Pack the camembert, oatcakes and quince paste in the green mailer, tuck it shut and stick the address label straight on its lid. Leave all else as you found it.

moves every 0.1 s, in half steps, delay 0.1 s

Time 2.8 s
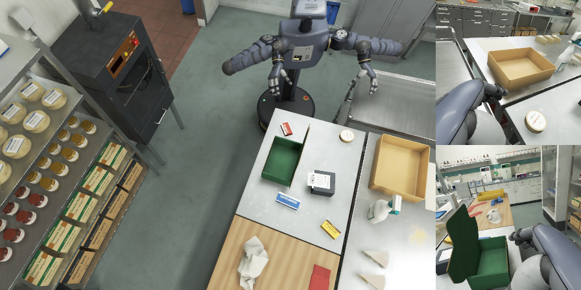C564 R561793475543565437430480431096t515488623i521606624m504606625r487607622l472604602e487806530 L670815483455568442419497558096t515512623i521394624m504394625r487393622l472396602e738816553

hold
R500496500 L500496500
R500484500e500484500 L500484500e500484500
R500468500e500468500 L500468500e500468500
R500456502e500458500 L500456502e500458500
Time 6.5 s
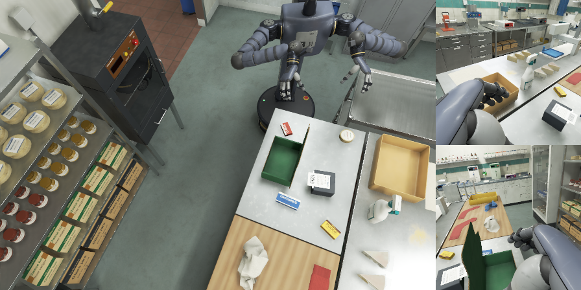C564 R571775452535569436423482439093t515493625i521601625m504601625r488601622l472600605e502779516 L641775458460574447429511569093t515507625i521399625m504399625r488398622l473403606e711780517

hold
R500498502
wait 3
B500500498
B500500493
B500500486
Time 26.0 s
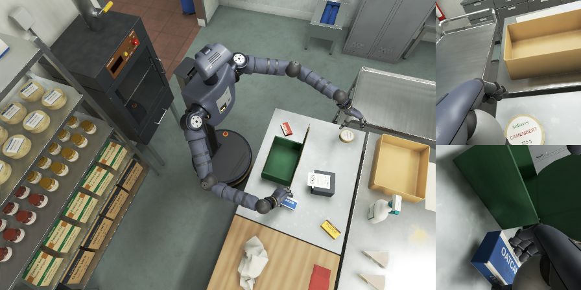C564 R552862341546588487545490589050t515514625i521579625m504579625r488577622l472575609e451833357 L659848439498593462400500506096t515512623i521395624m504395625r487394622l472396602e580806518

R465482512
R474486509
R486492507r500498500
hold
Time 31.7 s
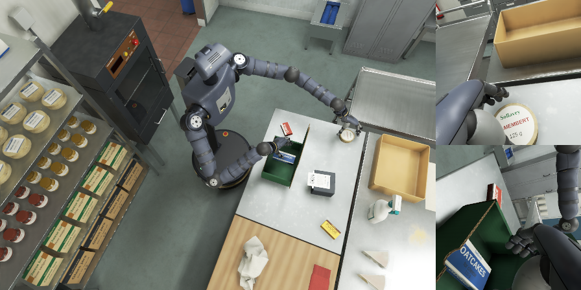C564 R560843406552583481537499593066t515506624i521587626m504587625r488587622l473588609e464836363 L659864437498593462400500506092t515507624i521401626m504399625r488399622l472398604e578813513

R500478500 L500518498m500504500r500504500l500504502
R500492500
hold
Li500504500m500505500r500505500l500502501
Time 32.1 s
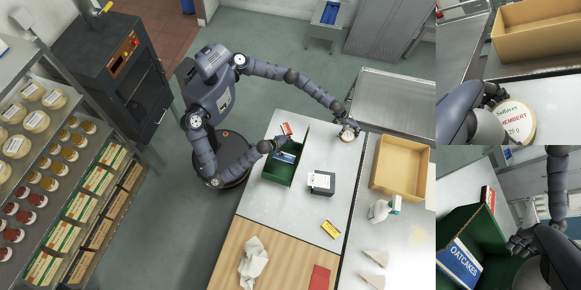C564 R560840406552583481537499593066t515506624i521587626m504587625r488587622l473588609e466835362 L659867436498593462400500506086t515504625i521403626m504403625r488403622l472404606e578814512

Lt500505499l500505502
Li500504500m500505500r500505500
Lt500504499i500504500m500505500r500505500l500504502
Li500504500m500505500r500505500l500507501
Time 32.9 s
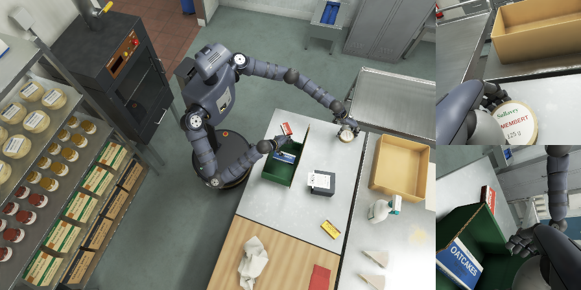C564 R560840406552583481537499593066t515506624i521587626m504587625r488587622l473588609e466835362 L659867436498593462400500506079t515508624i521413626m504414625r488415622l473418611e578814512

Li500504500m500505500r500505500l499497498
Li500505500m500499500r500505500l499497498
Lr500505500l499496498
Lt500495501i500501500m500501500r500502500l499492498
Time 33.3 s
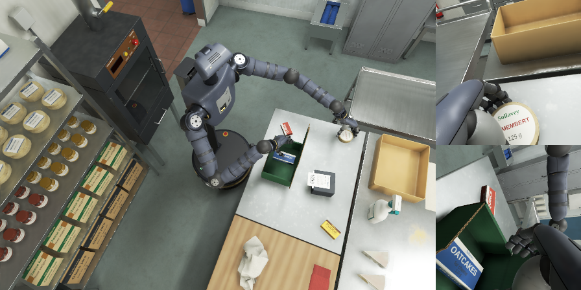C564 R560840406552583481537499593066t515506624i521587626m504587625r488587622l473588609e465835362 L659867436498593462400500506078t515509624i521417626m504415625r488421622l473418611e578814512

Lt500488503i500503500m500504500
Lt500482503i500506499m500506499
Lt500481503i500509499
L500496502t500483502m500506499
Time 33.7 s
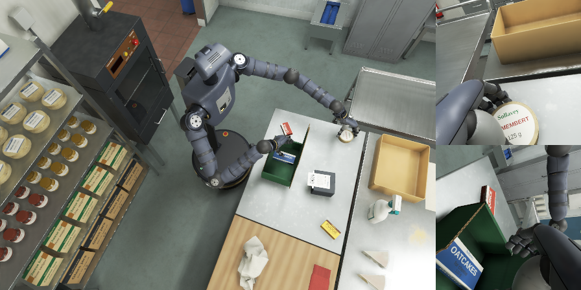C564 R560840406552583481537499593066t515506624i521587626m504587625r488587622l473588609e465835362 L659867436498593462400500506075t516505625i521416625m504415625r488421622l472410609e578814512

L500482500t499485502m500507499r500503500
L500466500i499510500
L498456500
L498458502e507478512
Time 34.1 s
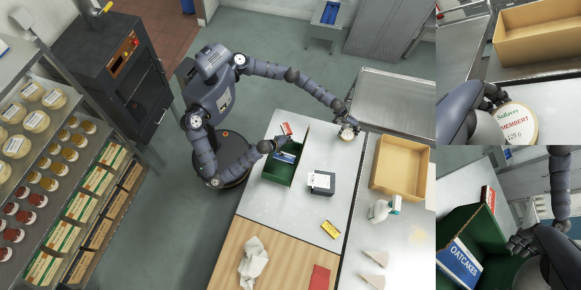C564 R560840406552583481537499593066t515506624i521587626m504587625r488587622l473588609e465835362 L659861436498593462400500505074t515505625i521416626m504416625r488422622l472410609e578812514

L500474500
L500490500
hold
hold
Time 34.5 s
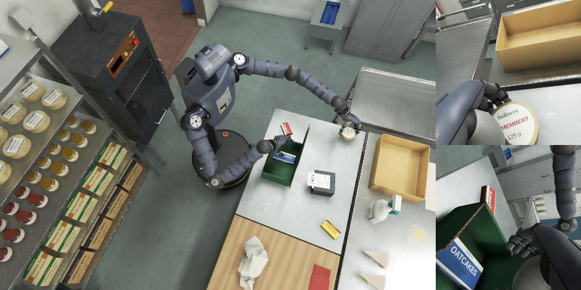C564 R560840406552583481537499593066t515506624i521587626m504587625r488587622l473588609e466835362 L659858436498593462400500506074t515505625i521416626m504416625r487422622l472410609e579810515

R491494486510510499500m500501500r500501500 L482496505
R484488469520524499500t500499500i500501500r500502500l499503499 L460492508
R475480449530538500500m500501500 L431488512500502500500
R468476436536546502500i500502500m500502500 L405482515500504500500
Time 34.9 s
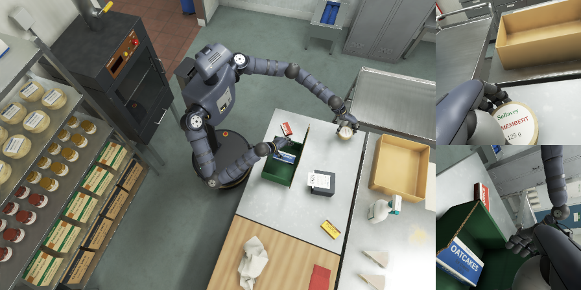C564 R557838400549586484551486585068t515505624i521588626m504588625r488589622l473589609e459836361 L651857438498593462400500506074t515505625i521416626m504416625r487422622l472410609e579811523

R466474430540550502500 L391482518500504500500e492498581
R468474430540550500500t500499500r500501500l500503499 L387482518500504502500e490494573
R470476430540550500500i500501500e442512501 L385482518500504502500e487494563
R470476430540550502500t500498500i500501500m500501500r500501500e448510503 L387482520500504502500e487496555
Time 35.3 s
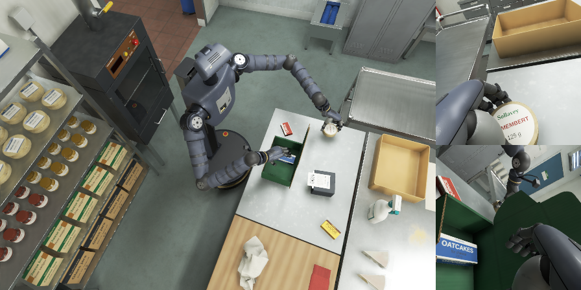C564 R550832385545589494577465553070t515505624i521589626m504589625r488590622l473591609e445839360 L627853442497593462400500508074t515505625i521416626m504416625r487422622l472410609e577810539

R470476430540550502500r500501500 L387482520500504502500e487496547
R470476430540550502500i500501500 L385484518500504502500e488496539
R472478429540550502500 L385482516500504502500e490494533
R474478431540552502500 L387480516502506502500
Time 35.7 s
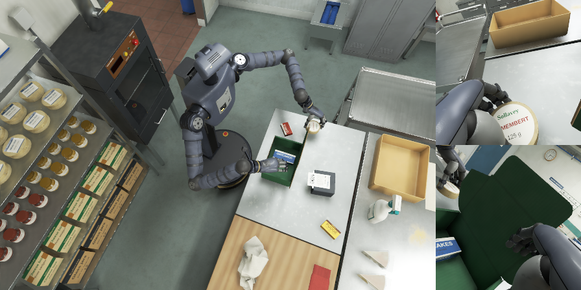C564 R543827371543590505590456509072t515503624i521590626m504590625r488590622l472592608e436840360 L603849446496592462401500511074t515505625i521416626m504416625r487422622l472410609e574809548

R478478433540552502500 L388474508502512502500
R480480435540550502500l500501500 L392468496500516500500
R483482437540550502500 L399464475500518500500
R487486439542550502500 L407464451500520502500e523496443
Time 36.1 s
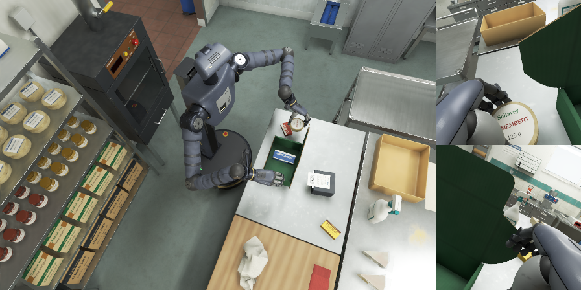C564 R539823357547587515584462462072t515503624i521590626m504590625r488591622l473592608e433840361 L579843446493593463402501520074t515505625i521416626m504416625r487422622l472410609e574809548

R491488440542550502500 L428472422502518502500
R493488442540550502500 L449482403502512500500
R497488446540552502500 L458490392500508502500
R497488450540550502500 L462490390500506502500t498486502i500510499e505504376
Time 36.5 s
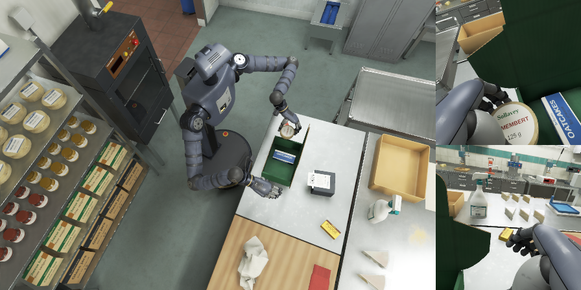C564 R537820345553581523562480424072t515503624i521590626m504590625r488591622l473592608e437841361 L566839427489593465405500530074t515505625i521416626m504416625r487422622l472410609e579811525

R498490456536544502500 L464490392500506500500e498498382
R498492462528538502500 L464490392498506498500e488496386
R499494478518524501500 L462492390498506500500e480496389
R500498492508510500500 L464492392498506500500e474492395
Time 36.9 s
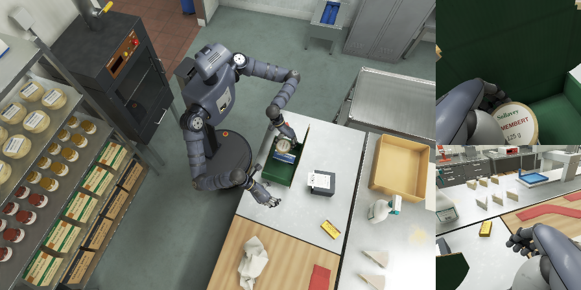C564 R537818337559576525539499408072t515503624i521590626m504590625r488591622l473592608e443840360 L558837403487593465406500534074t514506625i521417625m504416625r487422622l472410609e576810499

R498500498 L464496396500506500500t501485502m501506499r500501500e469490402
L467500406500506500500
L481516441
L495530478
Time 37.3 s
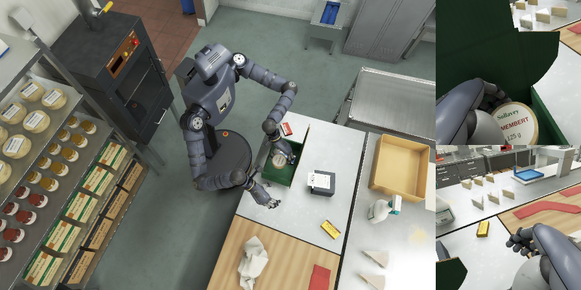C564 R537818336560576525538500408072t515503624i521590626m504590625r488591622l473592608e444840360 L551838384485593466408499538074t514506624i521417625m504416625r487422622l472410609e570809482

L502524500
hold
hold
hold
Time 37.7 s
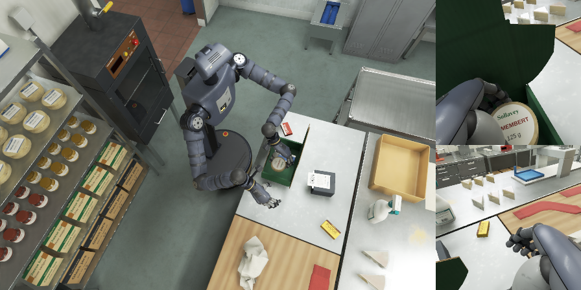C564 R537818337560576525538500408072t515503624i521590626m504590625r488591622l473592608e444840360 L551841384485593466407499538074t514506624i521417625m504416625r487422622l472410609e569811482

hold
Lt502485502m500506499
L502508502
L500524500
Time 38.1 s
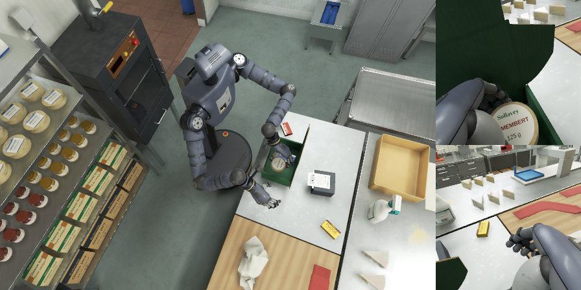C564 R537818337560576525538500408072t515503624i521590626m504590625r488591622l473592608e444840360 L551842384485593466407499538074t515506624i521417625m504416625r487422622l472410609e569811482

L500546500
L502568500e494530508
L502580500e493534510
L500578502e488538509
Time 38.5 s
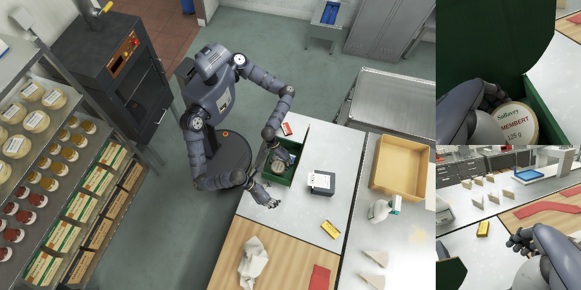C564 R537818336560576525538500408072t515503624i521590626m504590625r488591622l473592608e444840360 L551855383485593466407499538074t516506624i521417625m504416625r487422622l472410609e568818484

L498564502e490530507
L500544502
L500524500t500493502i500505500m500503500
L500512500t501500500i500501500m500501500r501500500
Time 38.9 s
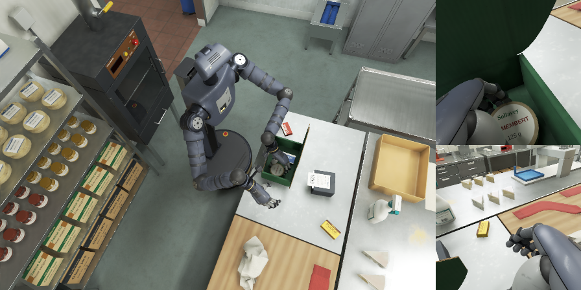C564 R537818336560576525538500408072t515503624i521590626m504590625r488591622l473592608e444840360 L551866384485593466407499538075t516506624i521417625m504416625r487422622l472410609e566823485

L500504500t500501500i500498500m500498500r500498500l500499499
Lt500501500i500497500m500497500r500497500l500497499
Lt500502500i500496500m500496500r500495500l500496498
Lt500504499i500489500m500489500r500489500l500492497
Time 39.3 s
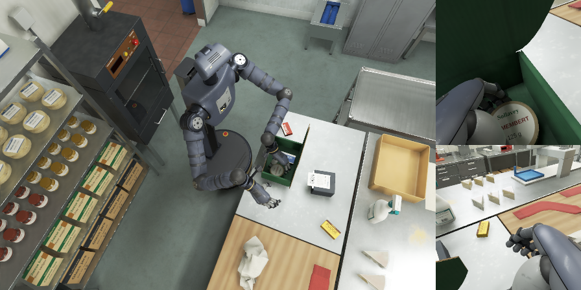C564 R537818337560576525538500408072t515503624i521590626m504590625r488591622l473592608e444840360 L551866384485593466407499538081t516509624i521414625m504413626r488419622l473409609e566823485

Lt499504499i500487500m500487500r500483500l500492497
Lr500485500l499493497
Lt499500500r500490499l499495498
L500490500t500497501
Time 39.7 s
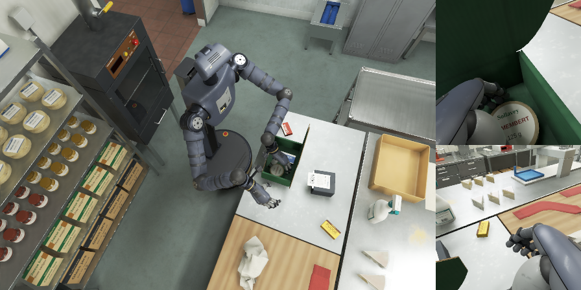C564 R537818337560576525538500408072t515503624i521590626m504590625r488591622l473592608e444840360 L551866384485593466407499538096t515513623i521401625m504401626r488402622l472402606e566823485

L500474500t500495502r500498500l500498499
L500452500t500494501
L500430502e512464493
R502502508496498502500 L500416508t500497501r500502500l500501501e516456497
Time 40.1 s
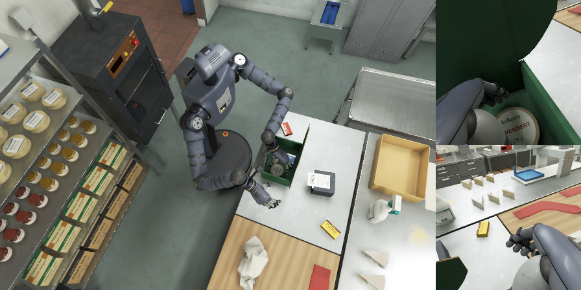C564 R537818337560576525538500408072t515503624i521590626m504590625r488591622l473592608e444840360 L551857384485593466407499538092t515507624i521401625m504400626r488400622l472400605e568819484

R507504524490492505500 L505412518t500496502i500503501m500501500e518458505
R515510549482482509500 L510422542498498500500t500499500i500503500m500503500r500502500l500502501e526468529
R526518579471472514500 L518438571496496500500t500499499i500504500m500504500r500505500l500503502e533476558
R533522600463466518500 L525454595t500492499i500509499m500511500r500510500l500505502
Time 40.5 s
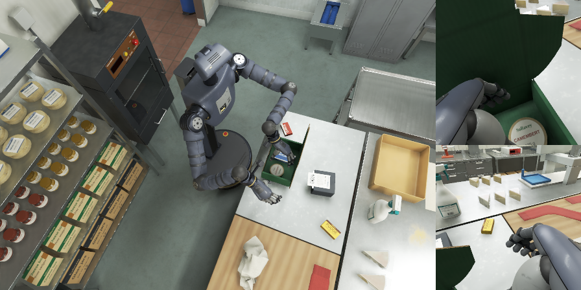C564 R540821346551583521550491414072t515503624i521590626m504590625r488591622l473592608e445840360 L554840392486592464407500536085t515504625i521404626m504403626r488403622l472403606e573811490

R534522610461462520500 L530462605496498500500t500490500i500503500m500505500r500505500l500504502
R534524610461462520500 L528468609496496500500t500489500i500509500m500510500r500509500l500509502
R534526608463464518500 L528468607498496502500t500491500i500505500m500505500r500505500l500509502e520486605
R534526608465466516500 L528468605498496502500t500490500i500511500m500512500r500512500e514480609
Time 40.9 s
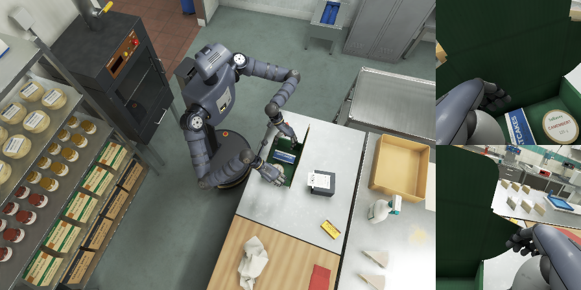C564 R547826369534594507573478435072t515503624i521590626m504590625r488591622l473592608e453839361 L560832415487591461406501534064t515492625i521413626m504413626r488413622l472413609e579809512

R532526610467468516500 L528466607496496500500t499500500i500501500m500501500r500505500l500503500e504480614
R532524612469470516500 L534466604494494500500t500496500i500502500m500502500r500506500l500504500e497478622
R532524612471472514500 L545464598492492502500t500499500i500503500m500504500r500503500l500502500
R532524610473472514500 L563462583488486505500t500490500i500511500m500512500r500505500l500504500
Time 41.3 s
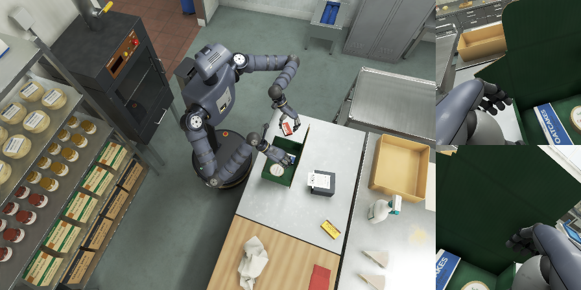C564 R554832392523597490588475460072t515503624i521590626m504590625r488591622l473592608e468838366 L568825437488589456404502529054t515487625i521417626m504418626r488420622l472418609e579805537

R532524610475474513500 L579460562482478505500t500498500i500504500m500504500r500503500
R530526611475474513500 L592460543476474503500t500494499i500503499m500501499r500504500l500506500
R530528611475474513500 L600460529474474503500t500498500i500504500m500503500r500503500l500502500
R528526611473474514500 L601458519476474503500t500496500m500505500r500504500l500504500
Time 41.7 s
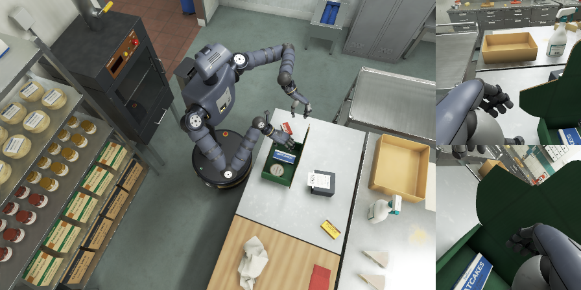C564 R560838416517595475596479483072t515503624i521590626m504590625r488591622l473592608e485837377 L587816446495580441401502512042t515481624i521424625m504424625r488425622l472423609e573803555

R526528611473474514500 L601456507478476503500t499500500i500501500m500501500l500503500
R524530611473474514500e564478567 L588458497482480501500t500493499i500503499m500501499e504492496
R522530611473472514500e562470567 L568466492486486501500t500498500i500501500m500501500
R520528609473472514500e565450563 L542478496492492500500t501495499i500504500m500503500
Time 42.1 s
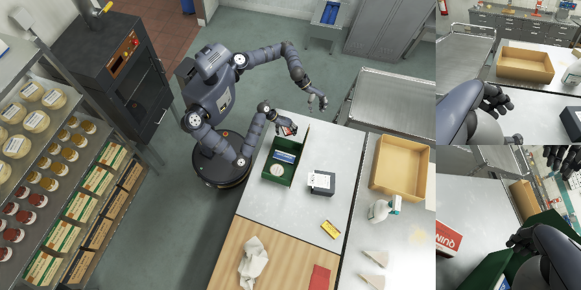C564 R566844439513590458599488506072t515503624i521590626m504590625r488591622l473592608e500832392 L606807446502572430400500497034t515477624i521428625m504427625r488428622l472426609e573801555

R518528607475474513500e565434559 L520490497496496500500t501491498i500506499m500504499
R517524589479478511500e557428553 Lt500501500i499500500m500501500
R511518563484484507500e536450542 L500498500i500498500m500499500
R506510534492490504500e515480525
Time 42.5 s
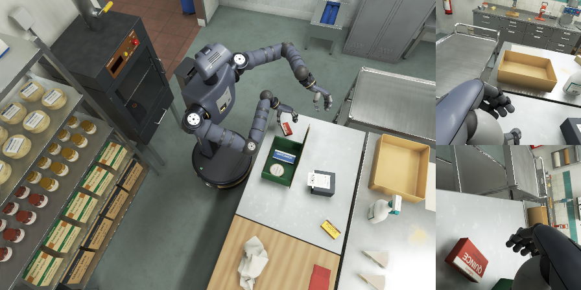C564 R570849458514582445597499523072t515503624i521590626m504590625r488591622l473592608e512818403 L609805446503570429400500495030t515475624i521430625m504430625r488428622l472426609e574801554

R501504514e505494510
hold
hold
hold
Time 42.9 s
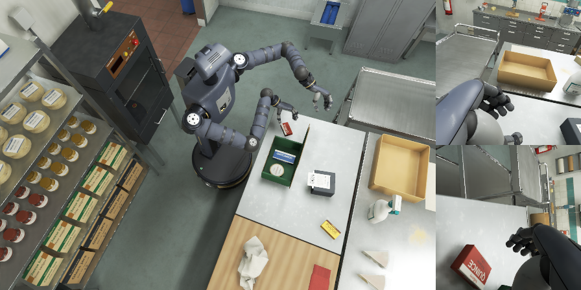C564 R570849459514582444597500525072t515503624i521590626m504590625r488591622l473592608e512818405 L609805446503570429400500496034t515477624i521429625m504428625r488428622l472426609e574801554

R500514494l500501500
R501530486r500499500l499500500
R503546480t501505500i500498500m500499500l499500500
R505554480t500502500m500498500r500498500l500499501
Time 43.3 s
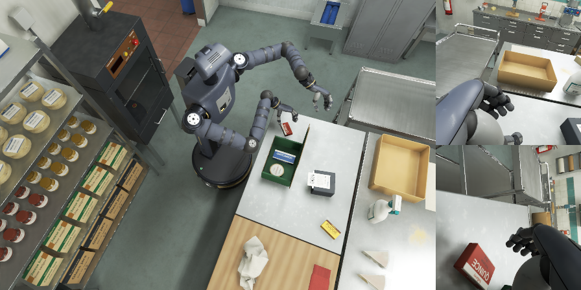C564 R570855457514582445597500525071t515504624i521590626m504590625r488590622l472592608e511820403 L609805446503570429400500496034t515477624i521429625m504428625r488428622l472426609e574801554

R503552486t500505500
R501548490i500498500m500497500r500497500l501495501
R502540494t500505500i500496500m500495500r500495500l500495500
R500532496t500504500i500496500m500495500l500498500
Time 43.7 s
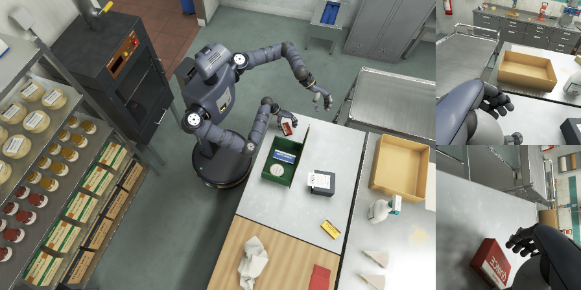C564 R571866454514582444597500524063t515509624i521587626m504586625r488587622l473585610e508825401 L609805446503570429400500495034t515477624i521429625m504428625r488428622l472426609e574801554

R500516498i500496500m500495500r500495500l499501499e492518502
Ri500499500m500499500r500497500l499501498
Rt500507500i500497500m500498500
Rt500504500i500495500m500495500r500495500l499503498
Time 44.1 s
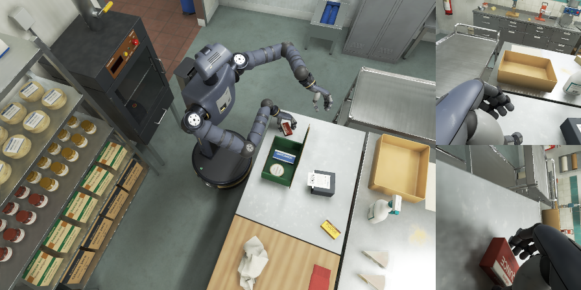C564 R571868454514582445597500525056t515512624i521584626m504583625r488582622l473583610e507828402 L609805446503570429400500495034t515477624i521429625m504428625r488428622l472426609e574801554

Rt500504500l500498499
Rt500504500i500495500m500495500r500495500l500495500
Ri500495500m500500499r500495500
Rt500499500i500495500m500501500r500495500l500495500
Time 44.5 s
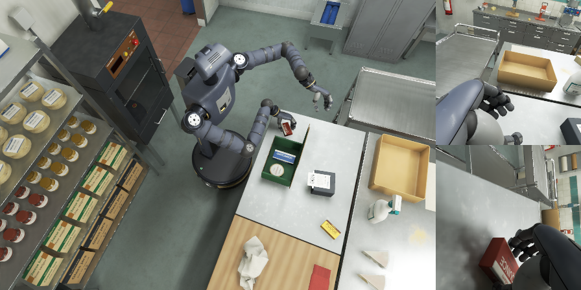C564 R571868454514582445597500525048t515516625i521578626m504578625r488576622l472580609e507827401 L609805446503570429400500495034t515477624i521429625m504428625r488428622l472426609e574801554

Rt500504500i500498500m500498500l500495500
Rt501511498i500496499m500496500
Rt501518497i500493499m500495499
R500498500t501516497
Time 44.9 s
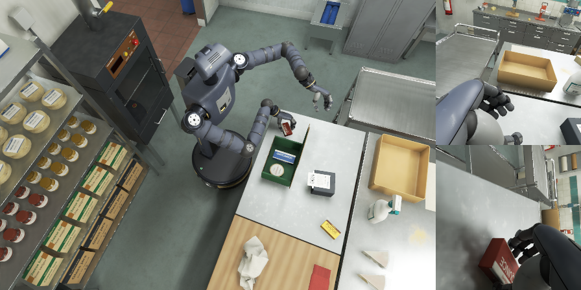C564 R571868454514582445597500525046t515518624i521578625m504578625r488573622l472575609e507827401 L609805446503570429400500496034t515477624i521429625m504428625r488428622l472426609e574801554

R500482500t501516498i500490499m500493499r500498500l500498500
R500466500t501515498
R498458500l500499500
R498460502t500515497
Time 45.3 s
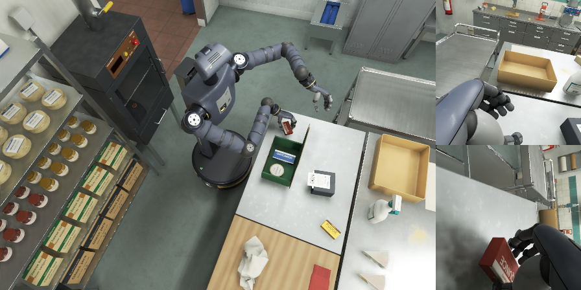C564 R571862454514582445597500525045t516518625i521577626m504578626r488571622l472573609e508825401 L609805446503570429400500496034t515477624i521429625m504428625r488428622l472426609e574801554

R500474500
R500490500
hold
hold
hold
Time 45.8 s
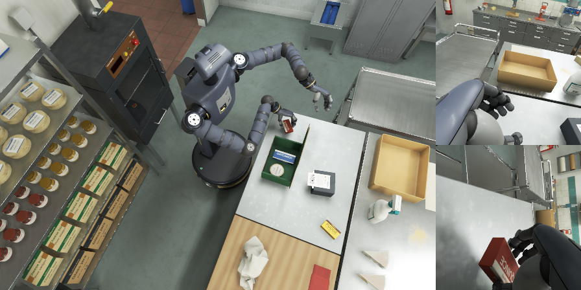C564 R571859454514582445597500525045t515518624i521577626m504578626r488571622l472573609e509824401 L609805446503570429400500495034t515477624i521429625m504428625r488428622l472426609e574801554

hold
hold
R500500500
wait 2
R494482494500492500500
R489460485500482500500
R484432469500466500500e490450426
R481410453500454500500e479432401
